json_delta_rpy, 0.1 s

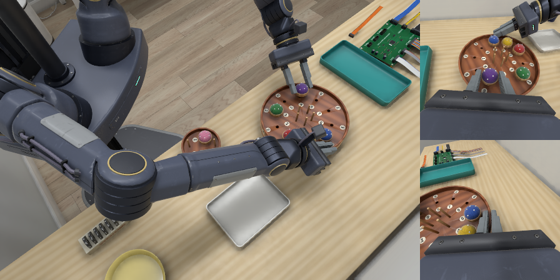R 737 2 47, 64 54 -55, 65 -76 0, 6. L 637 170 67, 49 -67 -56, -81 -59 0, 38. Camera 611 -417 760, -22 45 -87, 95 29 -10

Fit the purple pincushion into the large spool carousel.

{"right": {"grip": 0.00}, "left": {"position": {"x": 0.4, "y": 0.1, "z": -2.7}, "grip": 0.26}}
